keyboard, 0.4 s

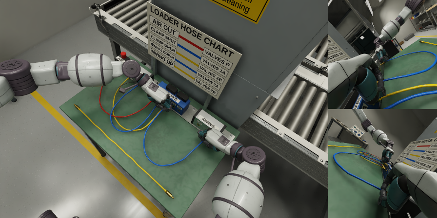R 238 852 337, -23 90 36, -64 -42 65, 0, tips 25 47 134, 28 64 136, 9 56 78. L 52 815 477, 37 91 -15, -77 40 50, 0, tips 24 -49 133, 28 -64 135, 8 -56 78. Base. Camera 1746, 5 86 51, 100 -6 0

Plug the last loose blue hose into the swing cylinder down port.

R> d3 w4
